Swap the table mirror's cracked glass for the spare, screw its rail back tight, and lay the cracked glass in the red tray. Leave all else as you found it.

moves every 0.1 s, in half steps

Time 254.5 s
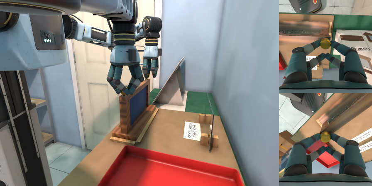C517 R487533358500600500578501562019t519482631i519518631m481506626r481495627e472482283 L511533423499600500521500598019t519517631i519482631m481494626r481506627e462493479

R510494510500394500500 L499494516500396500500
L498496508500444500500
R498496501502478499500 L497496502500480500500
R497498499 L497498499
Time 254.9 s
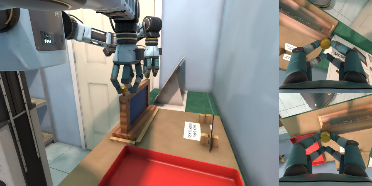C517 R488532359500600500552500586019t519482631i519518631m481506626r481495627e473480284 L511532425499600500486500599019t519517631i519482631m481494626r481506627e461494480

hold
hold
R501474497500506500500t500512496i501480492m500495498r500505498 L498474504500506500500t500488496i500519492m500505498r500494498e502480503
R505454494500516500500i501481493m500496499r500504499 L497454509500516500500i500518493m500504499r500496498e501460512
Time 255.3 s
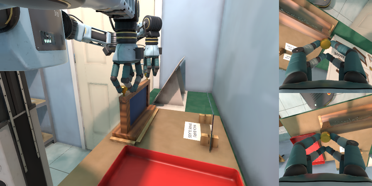C517 R489531359500600500553500585019t519482631i519518631m481507626r481494627e473480284 L511531425499600500487500599020t519517631i519482631m481494627r481506627e461494480

R523456484500546500500t500510497i501483493m500497499r500503499 L494456526499546498500t500489497i500517494m500503499r500497499e491458523
R539478476500576500500i501483494r500502499 L488476547499578498500t500490497i500516494m500503499
R555498470500600500500i501484494m500498499 L484498562500604500500m500502499r500498499
R561508468500612500500t500509497i501484494r500501499 L483508570500616500500i500515494
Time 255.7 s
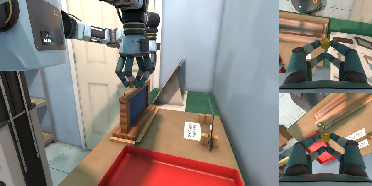C517 R495527355500600500583500556020t519482631i519518631m481507627r481494627e472478283 L510527433500600500530500595020t519518631i519482631m481493627r481506627e458488485

R561512468500616500500 L479512572500620500500
R559514469500618500500i501485494m500499499 L476516575500620500500r500498499
R555520474499618498500 L472528573500620500500
R551532479499616498500i501485494m500499500 L473546567500618500500
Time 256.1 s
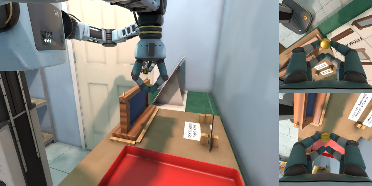C517 R505530350499600500600501492020t519482631i519518631m481507627r481493627e471479282 L506531445500600499584501555020t519518631i519481631m481493627r481507627e449488493

R540564487499612498500 L475578551502608499500
R528596491499606498500i501485495r500501500 L478610535502596499500
R512624497499592498500i501485495 L482634517502580499500
R500636500501578497500 L485644506500568500500
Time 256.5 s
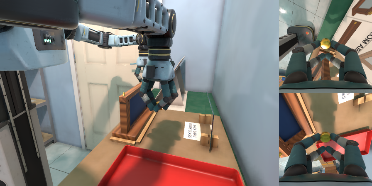C517 R510545349499600500578501437020t519482631i519518631m481507627r481493627e471485283 L503549451499600499600501504020t519518631i519481631m481493627r481507627e442491497

R493640505501568497500 L486646500500560500500
R490636507501560497500 L487640499502556499500
R490618507501550497500e498546518 L488620501501548497500
R491596504501538497500 L491596501501536497500
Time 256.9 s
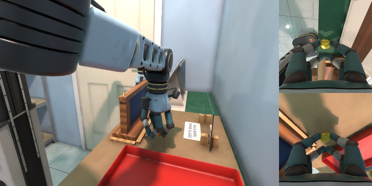C517 R510567350499600500553500415020t519482631i519518631m481507627r481493628e471494286 L502571451499600500596501473020t519518631i519481631m481493627r481507627e442498495

R492566503501522497500 L494568499501522497500
R494544502 L496544498
R496522501 L498522497t500491497m500501499
hold
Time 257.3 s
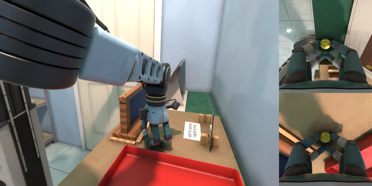C517 R509574350500600500546500411020t519482631i519518631m481507627r481493628e471498287 L501579451500600500594500467020t519518631i519481631m481493627r481506627e442501494

hold
Li499514495m500502500r500499499
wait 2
Rt500504499i500492498m500499500r500501500 Lt500495499i500507498m500501500r500499500
Rt500501500i500500501m500499500r500500499 L497492499t500501500i500501500m500499500r500499500
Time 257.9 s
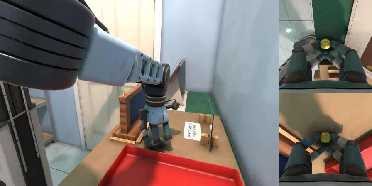C517 R509575350500600500547500412020t519482631i519518631m481507627r481493628e471498287 L501579451500600500594500467020t519518631i519481631m481493628r481507627e442501494

R499494498t500498500i500502500m500502500r500498500 L497468499500504500500t500502500i500498500m500497500r500502500
R499488498t500496500i500504499m500505500r500496500 L499438498500512500500t500504500i500496500m500495500r500504500
R499476498t500491500i500507499m500512502r500487502 L499402498500540500500t500510500i500489500m500487502r500515502
R497464499t500492500m500514503r500486503 L499376498500570500500t500511500i500488500m500483503r500518503
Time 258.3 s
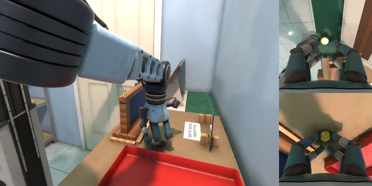C517 R509572350500600500547500412032t519476631i519524631m481514628r481486628e471497287 L501568451500600500590500456034t519525631i519475631m481485629r481514628e441498496

R497456499502498499500t500496500i500504500m500513503r500487503 L497358499501596502500t500508500i500493500m500484503r500517503
R498452501503496498500m500509502r500491502 L497350499501606502500m500489502r500511502
R500448500505494497500t500501500 L498346497499612503500m500493501r500507501
R501444502507490495500 L497348492499614503500
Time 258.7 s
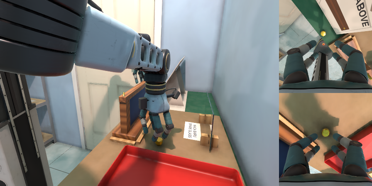C517 R509564351502600502549501413037t519473631i519526631m481524631r481476631e471494285 L501544451500600500549500413045t519530631i519470631m481472631r481528631e441490498

R502440503510482493500m500502500r500498500 L497362478499618503500
R505436504514474488500 L494384460501622502500
R507432507517468486500 L491416434501624502500m500499500
R509432506519466485500 L489444410500624500500
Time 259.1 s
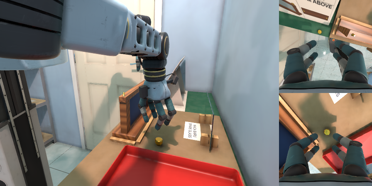C517 R511554352507599510561503421036t519474631i519526631m481526631r481474631e469491281 L501526444500600500482500402045t519531631i519470631m481471631r481529631e445485497

R510430508520462484500 L487470390500624500500
R510432508522462483500 L487488378500624500500e571498444
R510430508524460481500 L485500369501624502500
R510430508524460481500 L486504366500622500500
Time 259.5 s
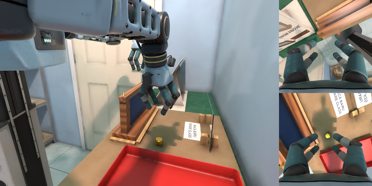C517 R513542354514596524577505437036t519474631i519526631m481526631r481474631e465487276 L499524424500600501422501437045t519531631i519470631m481470631r481529631e456485488

R508430509524460481500 L486506366498622501500
R508432509522462483500 L484506368498622501500e566488413
R508440509520466484500 L485510372498620501500e559484413
R507448507517470486500 L485516379497612499500e550488414
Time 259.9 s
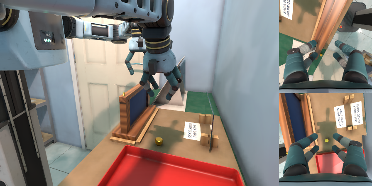C517 R515531355516591539589503455036t519474631i519526631m481526631r481474631e462485271 L496525402500600501400500502045t519531631i519470631m481470631r481529631e468484474

R507454507515474487500 L488532409497584499500e534502436
R506460505512478489500 L492542442497554499500e517514461
R503472505509484492500 L495536475
R499486506505492497500 L497522495499510498500
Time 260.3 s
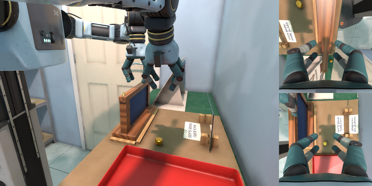C517 R516525356517587547594500467036t519474631i519526631m481526631r481474631e460484270 L495531392500600501405500533045t519531631i519470631m481470631r481529631e472484465

R498494504
hold
L498498501
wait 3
R498500504
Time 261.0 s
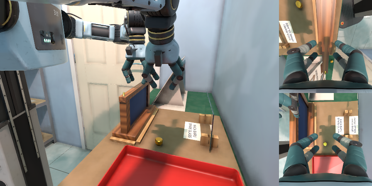C517 R516525356516587547594500467036t519474631i519526631m481526631r481474631e460484270 L495532392500600501406500533045t519531631i519470631m481470631r481529631e472485465

hold
hold
hold
L498512504t500494500i500505500m500505500r500495500
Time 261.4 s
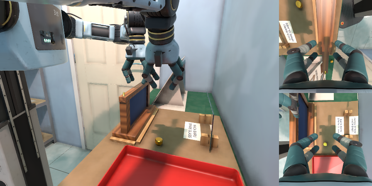C517 R516525356516587547594500467036t519474631i519526631m481526631r481474631e460484270 L495532392500600501406500533045t519531631i519470631m481470631r481529631e472485465

L499524506498500501500
L499536506i500505500m500505500
L498538504t500494500i500506500m500505500r500495500
L498532504t500494500i500506500m500505500r500496500
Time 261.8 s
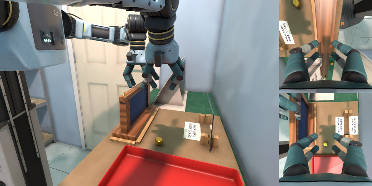C517 R516525356516587547594500467036t519474631i519526631m481526631r481474631e460485270 L496537393500600500406500533031t519523631i519476631m481476631r481524631e471487465

L497524502t500494500i500506500m500505500r500496500
L497514502t500494500i500506500m500505500r500496500
Lt500494500i500506500m500505500r500496500
L498502501t500499500i500503500m500505500r500496500
